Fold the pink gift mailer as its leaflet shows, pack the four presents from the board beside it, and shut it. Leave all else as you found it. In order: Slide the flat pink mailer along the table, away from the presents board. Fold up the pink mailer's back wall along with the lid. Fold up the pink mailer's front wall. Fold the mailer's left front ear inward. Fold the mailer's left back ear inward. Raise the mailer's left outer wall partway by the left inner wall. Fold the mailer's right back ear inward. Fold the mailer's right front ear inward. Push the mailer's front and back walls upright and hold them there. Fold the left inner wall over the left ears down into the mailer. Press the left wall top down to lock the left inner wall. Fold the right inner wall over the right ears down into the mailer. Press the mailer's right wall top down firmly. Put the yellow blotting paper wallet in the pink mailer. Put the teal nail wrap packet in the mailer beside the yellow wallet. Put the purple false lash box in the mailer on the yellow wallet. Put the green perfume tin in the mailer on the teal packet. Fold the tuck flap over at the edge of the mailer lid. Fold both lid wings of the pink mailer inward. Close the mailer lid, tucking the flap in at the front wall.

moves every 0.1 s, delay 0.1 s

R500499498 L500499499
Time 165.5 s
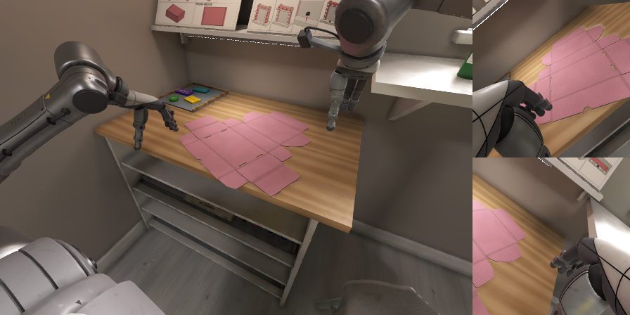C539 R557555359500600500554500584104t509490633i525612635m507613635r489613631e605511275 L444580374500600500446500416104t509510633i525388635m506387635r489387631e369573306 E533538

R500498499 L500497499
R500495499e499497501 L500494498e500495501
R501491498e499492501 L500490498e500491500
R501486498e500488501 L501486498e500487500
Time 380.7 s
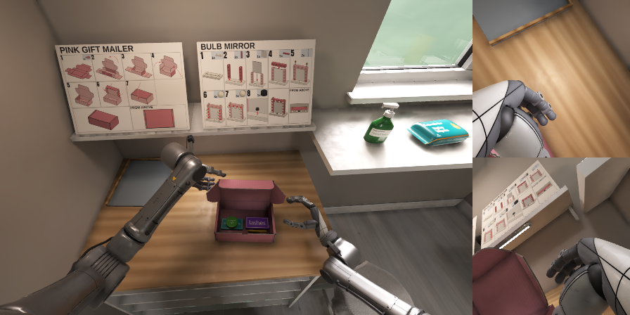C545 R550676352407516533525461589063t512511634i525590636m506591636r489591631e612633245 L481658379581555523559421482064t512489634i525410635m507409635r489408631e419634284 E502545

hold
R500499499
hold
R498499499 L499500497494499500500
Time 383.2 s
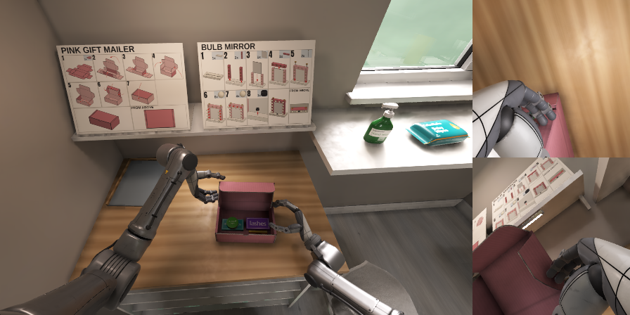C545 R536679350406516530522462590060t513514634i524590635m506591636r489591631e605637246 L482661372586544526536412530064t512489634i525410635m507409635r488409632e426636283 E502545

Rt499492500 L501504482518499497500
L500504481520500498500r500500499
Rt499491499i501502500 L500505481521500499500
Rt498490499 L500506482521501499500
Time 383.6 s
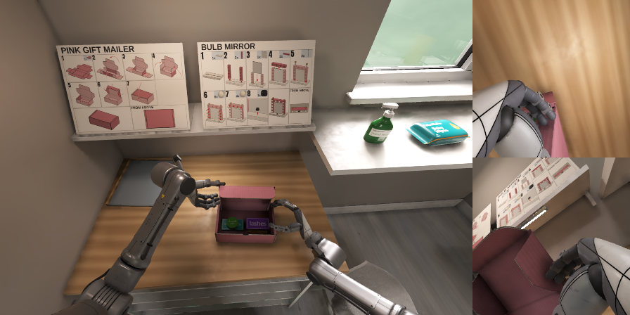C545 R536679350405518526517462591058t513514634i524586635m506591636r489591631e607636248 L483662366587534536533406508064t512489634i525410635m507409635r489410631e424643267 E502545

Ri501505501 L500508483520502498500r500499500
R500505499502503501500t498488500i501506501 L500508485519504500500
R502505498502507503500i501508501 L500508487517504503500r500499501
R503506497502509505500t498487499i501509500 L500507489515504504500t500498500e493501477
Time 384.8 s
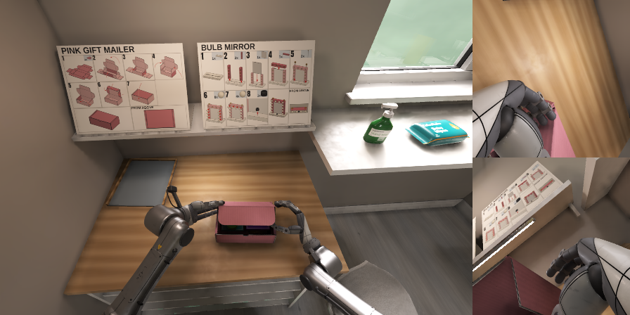C545 R538679351409511539533463587062t512513634i525592636m506591636r489592631e600640241 L482667356590520540536415461064t512490634i525410635m507409635r489408631e420647241 E502545

R524489494500499498500t496473495i500508500m500508500r500508500
R534485496496497496500t497480495 L501499498
R527482501490492493500
R508479503482487489500t501508502m500501500r500501500
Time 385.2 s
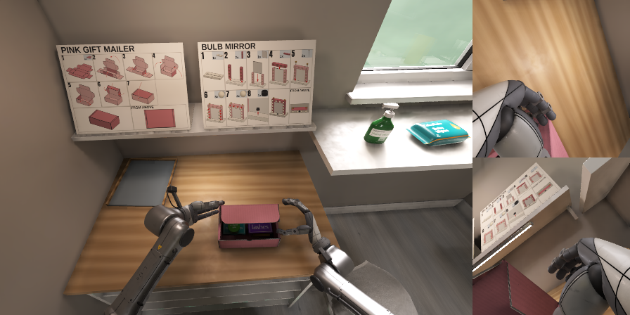C545 R546675349408515537531465589098t508486630i525601636m506600636r489601631e609636237 L482667355590519540536415461062t512487634i525410635m507409635r489409631e420647241 E502545

R493478505477484485500t502514504
R488478505476483484500t502515504 Lt500501500
R488479504478484485500t501509502
R490482503480486486500t501505501
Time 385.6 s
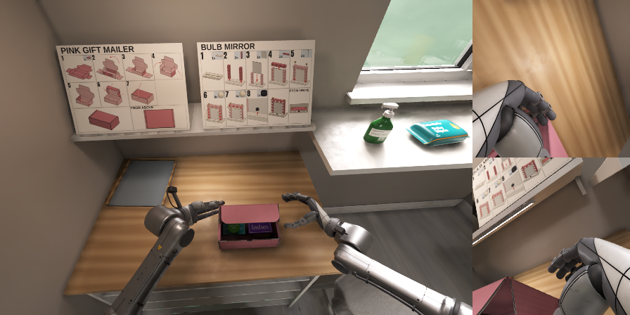C545 R546668350408539510507491599088t510496633i525601636m506601636r489602631e628618250 L482667355590519540536415461062t512487634i525410635m507409635r489409631e420647241 E502545

R490484503481487487500 Lt500501500
R491485503482488488500
R492487503484489489500
R492488503485489489500
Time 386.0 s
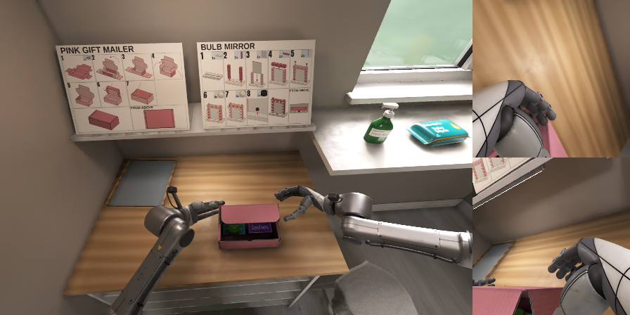C545 R542662350417553481489519598084t510501634i525601636m506601636r489602631e637588277 L482667355590519540536415461063t512488634i525410635m507409635r489409631e419647240 E502545

R496490503489492491500
R500493502494496494500 Lt500501500
R500497499498498498500
hold
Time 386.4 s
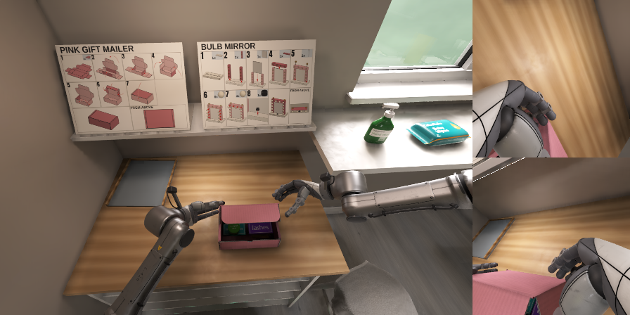C545 R541659350426557464482536592084t510501634i525601636m506601636r489602631e630563298 L482667355590519540536415461063t512489634i525410635m507409635r489409631e420647239 E502545

Lt500501501
hold
R493497501495498500500e484487518
R485493505487495500500e455466545
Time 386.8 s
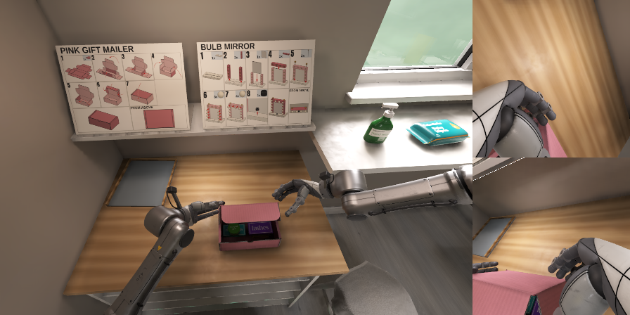C545 R541659350427557463482536592084t510501634i525601636m506601636r489602631e628562300 L482667355590519540536415461065t512490634i525410635m507409635r489409631e420647240 E502545

R481491507483493499500e439458553 Lt500499500
R477493505e454475536
R478498499496498499500e477496516 Lt500499499
R487504493
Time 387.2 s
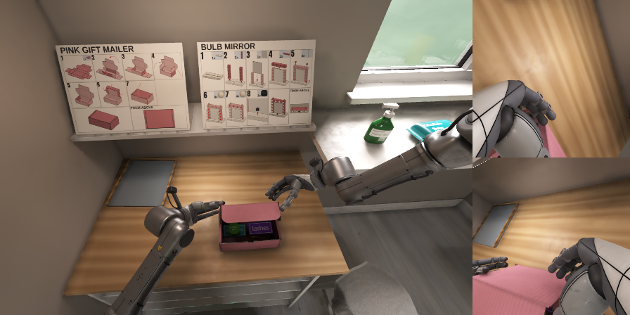C545 R534656352430549449476551582084t510501634i525601636m506601636r489602631e611550315 L482668355590519540536415461064t512490635i525410635m507409635r489409631e420647239 E502545

R497506494 Lt500499499
R500504496
hold
hold
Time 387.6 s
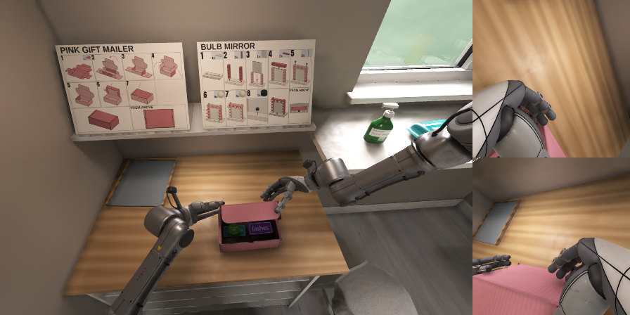C545 R530658351430549448476552582084t510501634i525601636m506601636r489602631e610552316 L482667355590519540536415461063t512488634i525410635m507409635r489409631e419647240 E502545

R499500499 Lt500501500
hold
Ri500501500m500499500r500499500
R499502497505500501500i500497500m500496500r500495500
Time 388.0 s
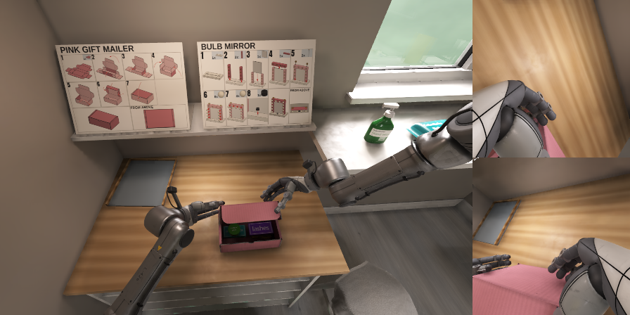C545 R531658350430549448476552582084t510500634i525601636m506601636r489602631e610552316 L482667355590519540536415461063t512489634i525410635m507409635r489409631e420647240 E502545

R499505494511499503500i500494500m500492500r500492500
R501506493514499504500i500490500m500490500r500490500
R502505494514499504500i500490500m500495500r500502500
R502505496513499503500i500497500m500495500
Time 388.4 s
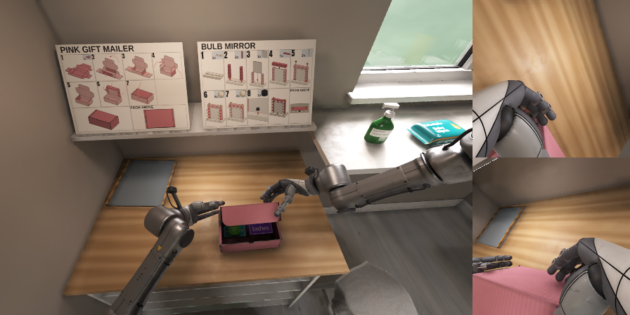C545 R530659349429553453473541587078t510500634i525595636m506594636r489595631e618560309 L482667355590519540536415461063t512489634i525410635m507409635r489409631e420647240 E502545

R501505497513498503500i500497500m500496500
R500505498511498503500t500503501i500500499m500499500r500499500
R501504498510499503500t500508501i500497500m500500499r500499500
R501502498t500513501i499495500m500499500r500498500
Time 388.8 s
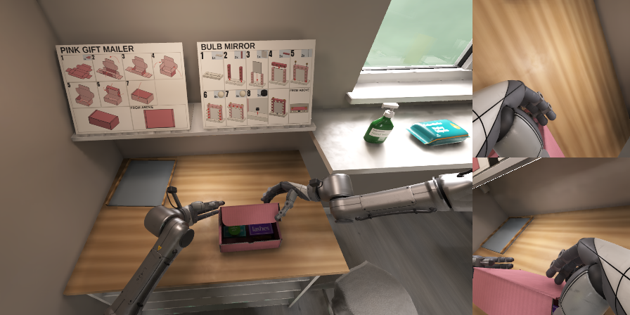C545 R531662349428557461469524592072t510500634i525590636m506589636r489599631e626572300 L482667355590519540536415461063t512489634i525410635m507409635r489409631e420647240 E502545

R500501498503500501500t500512500m500498499r500498500
Rt500510500i500495500m500497500
Rt500509499i500495499m500495499
Rt500509499i500495499m500493499r500498500
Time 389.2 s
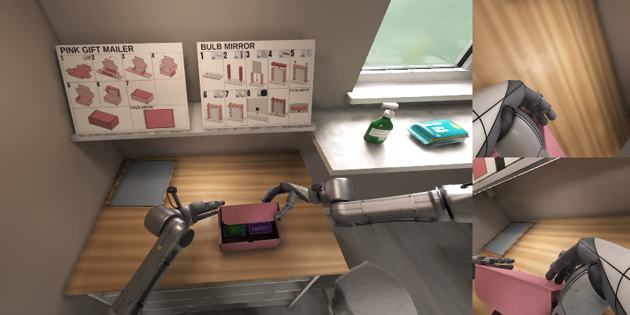C545 R531662349427558464468518593061t512509635i524585636m506589635r489596631e627576297 L482667355590519540536415461063t512489634i525410635m507409635r489409631e420647240 E502545

R499500499t500509499i500495499m500492499
R499502495504500501500t500508500i500496500m500491500 L501500489500498501500
R499507487512500502500t499505500i500498500r500499500 L505502468500493502500e515503465
R500512481519500502500t500504500i500500501m499494500 L507502459501491505500e514502458
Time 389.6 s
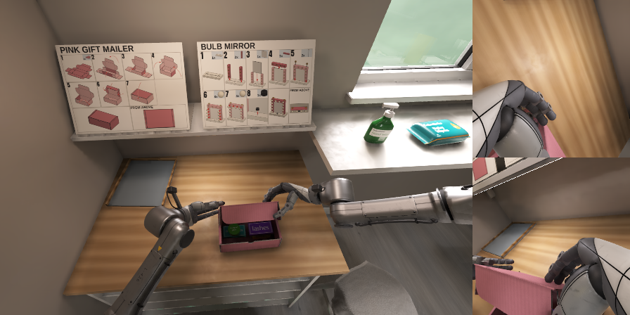C545 R531663348427559465468516593054t512513634i525579635m507587635r489595631e629578294 L482667353589520541537415461063t512489634i525410635m507409635r489409631e421647238 E502545

R502516479522500502500t499501500i500502501 L504500470502494510500e506500476
R502518482523500502500t499500500m499498500 L500501485502498516500e494499499
R501520485523501502500t499499500i500502500 L497504491502501524500e494499507
R500522487522501502500 L497508490504502524500e499500502
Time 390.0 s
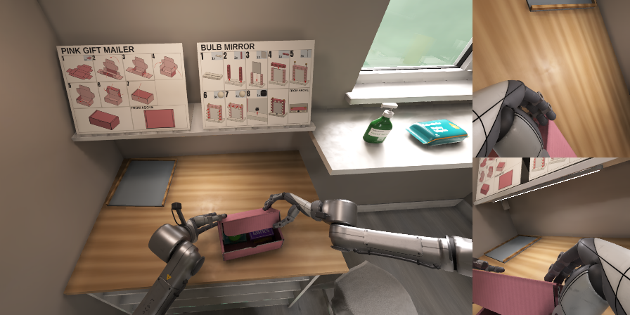C545 R531668343426565483467487593053t512512634i524580636m507585636r489594631e632601274 L483668343582531549552422464064t512489634i525410635m507409635r489409631e422648229 E502545

R500522488522500502500i500502500 L499512488505503517500
R500518490518500502500t500501500 L500513488504503508500
R500511494510501501500t500501500 L500508493
L499502498501500500500
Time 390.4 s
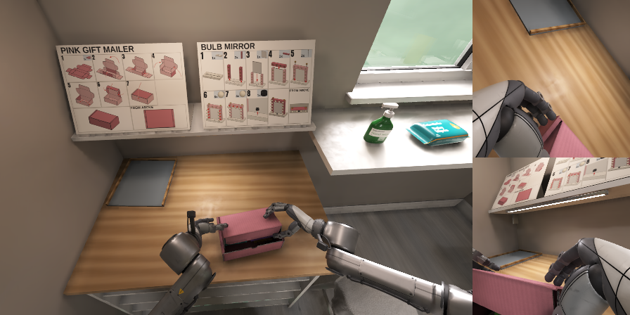C545 R532676339424565503468459585057t512510634i525582636m507585636r489594631e626618255 L483674338573549548568440458064t512489634i525410635m507409635r489409631e422648226 E502545

Rt500501500
hold
Rt500503500 L500501497500498500500
Rt501505500i500499500 L500505493501495501500e505500493
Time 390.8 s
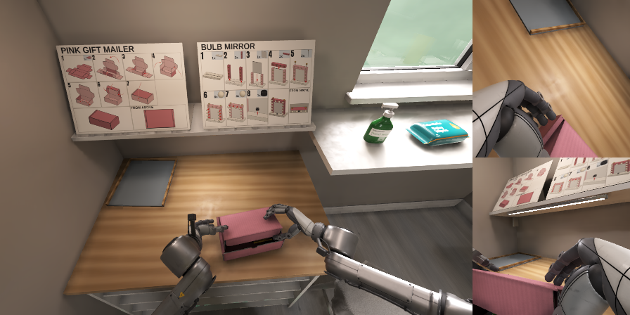C545 R532677339424564505469456584059t512508634i525582636m507585636r489594631e625620253 L483674338573548549568441457064t512489634i525410635m507409635r489409631e423648225 E502545

L501508489501493502500e506500489
L501509487501492501500e508499487
Rt500504500 L501507489501494501500e508499489
Rt500503500i500501500 L500504494501497501500e504500494
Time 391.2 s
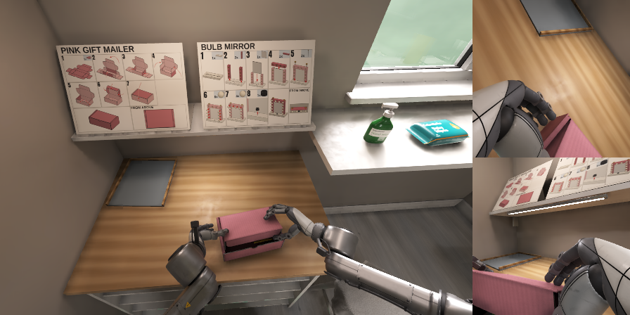C545 R532677339424564505469456584058t512509634i524581636m507585636r489594631e625620253 L483677334567549555573442463064t512489634i525410635m507409635r489409631e425648221 E502545

Le501500499
Rt500502500 L500500499500500500500t500499501
hold
Rm500498500
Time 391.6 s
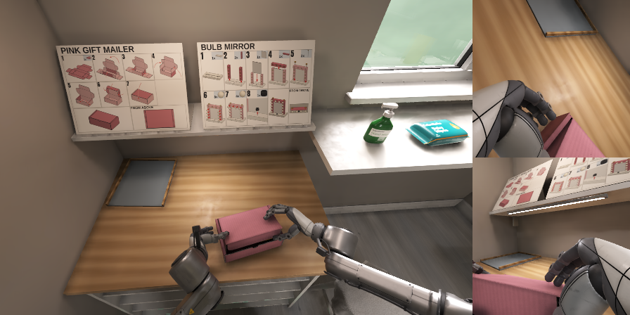C545 R532677339424564505469456584059t512508634i525582636m506584636r489594631e625620253 L483678333565549558574443465064t512490634i525410635m507409635r489409631e426647219 E502545

R499498498t500501500m500499500 Lt500499500
R499497498m500501500 Lt500499500
R499497498t500500501i500501500r500501500
R500497498t500499500i500502500m500502500r500502500
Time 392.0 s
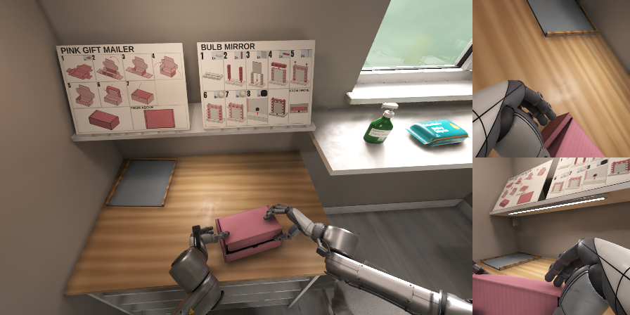C545 R532677338424564505469457584060t511507634i525582636m506584636r489594631e625620253 L483678333565549558574443465064t512489634i525410635m507409635r489409631e426647219 E502545

R500497497m500502500 Lt500498500
R500497497t500497500i500503500m500503500r500503500 L500501498
R503494496t499495500i500507500m500507500r500505500 L502506494502497503500
R509491495t499496500i500510500m500508500r500504500 L504512488503495505500
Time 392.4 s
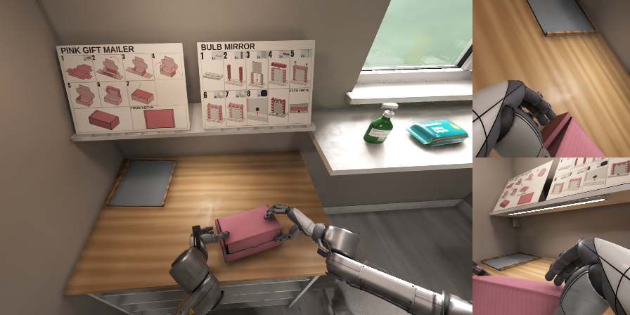C545 R532676338424565505469457584064t511505634i525584636m506587636r489596631e626620252 L483678333565549558574443465064t512489634i525410635m507409635r489409631e426647219 E502545

R519488494t500499500i500509500r500501500 L506515487504497507500t500499499
R527486496t500502500r500499500 L505517489504501507500
R531484498t501503500r500498500 L502516493504503506500e497500497
R530484499t501503500r500497500 L499514496503503504500e495500500
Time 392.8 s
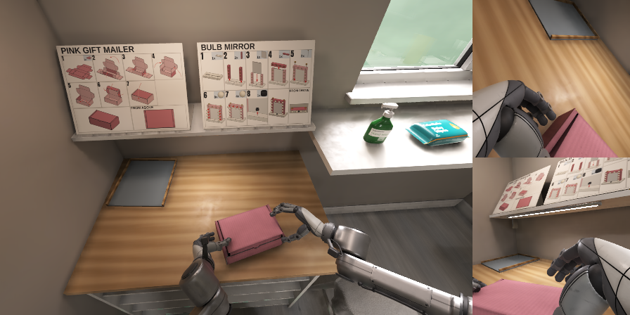C545 R540672336424565505469457584076t511502634i525594636m507594636r489599631e632614250 L485684329559551562580451465063t512488634i525410635m507409635r489409631e432647214 E502545

R519489499t501503500r500497500 L498509499e497500501
Rt501503500 Le499500501
hold
Rr500499500 Lt500498501
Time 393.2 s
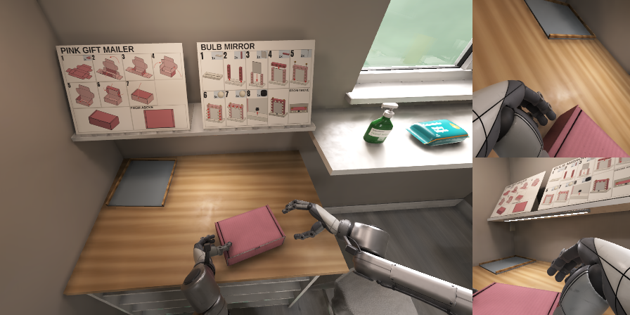C545 R548667336424565505469457584072t511506634i525595636m507594636r489596631e637607249 L485687328559551562580454462065t512490633i525410635m507409635r489409631e430647214 E502545

hold
Lt500497501
L500501498
R498499499
hold
R499499499
hold
